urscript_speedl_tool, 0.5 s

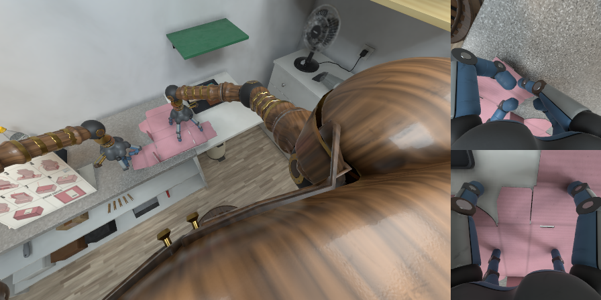R -267 831 627, 0 100 0, -24 0 -97, 195, tips 0 -110 179, 110 0 179, 0 110 179, -110 0 179. L -566 799 364, -5 100 -3, -88 -6 -47, 4, tips 0 -11 172, 34 0 132, 0 -34 132, -34 0 132. Base. Camera 849, 0 88 47, 100 0 0

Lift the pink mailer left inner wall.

speedl(in_tool([0.001, -0.002, 0.000, 0.00, 0.00, 0.00]), a=5) # right
rq_move(13) # right
set_thumb([0.000, 0.000, 0.000]) # right
set_index([0.000, 0.000, 0.000]) # right
set_middle([0.000, 0.000, 0.000]) # right
set_ring([0.000, 0.000, 0.000]) # right
speedl(in_tool([-0.001, 0.002, 0.013, 0.15, 0.00, 0.00]), a=5) # left
rq_move(237) # left
set_thumb([0.000, 0.012, 0.007]) # left
set_index([0.000, 0.000, 0.000]) # left
set_middle([0.000, 0.000, 0.000]) # left
set_ring([0.000, 0.000, 0.000]) # left
set_base([0.000, 0.000, 0.004])
